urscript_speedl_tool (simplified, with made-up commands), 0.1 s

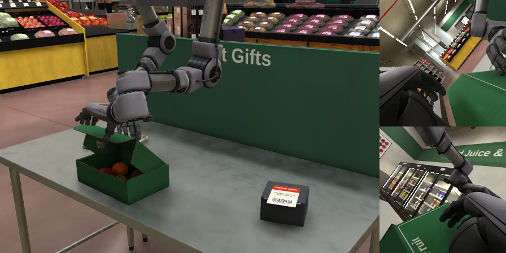R -191 497 1364, 21 70 -68, 7 -70 -71, 80, tips 15 -1 124, 25 94 125, 5 95 125, -15 95 121, -37 91 108. L -285 402 1199, -48 84 26, 47 50 -73, 80, tips 15 1 124, 25 -94 126, 5 -95 125, -15 -95 122, -37 -92 108. Base. Camera 1423, -1 31 95, 100 2 0

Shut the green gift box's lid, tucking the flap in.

right: speedl(in_tool([-0.002, -0.014, 0.013, 0.00, 0.00, 0.00]), a=5)
right: rq_move(42)
right: set_thumb([0.000, 0.000, 0.000])
right: set_index([0.000, 0.000, 0.000])
right: set_middle([0.000, 0.000, 0.000])
right: set_ring([0.000, 0.000, 0.000])
right: set_little([-0.008, 0.011, 0.003])
left: speedl(in_tool([-0.007, 0.038, 0.063, 0.00, 0.00, 0.00]), a=5)
left: rq_move(43)
left: set_thumb([0.000, 0.000, 0.000])
left: set_index([0.000, 0.000, 0.000])
left: set_middle([0.000, 0.000, 0.000])
left: set_ring([0.000, 0.000, 0.000])
left: set_little([0.000, 0.000, 0.000])
set_base([0.000, 0.000, 0.00])
